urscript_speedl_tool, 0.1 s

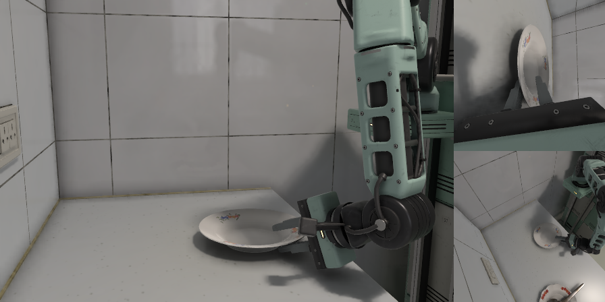R 100 287 720, -60 40 69, -27 -92 30, 26. Camera 1117, 0 18 98, 100 0 0

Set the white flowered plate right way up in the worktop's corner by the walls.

speedl(in_tool([-0.003, 0.002, 0.002, 0.00, 0.00, 0.00]), a=5)
rq_move(254)
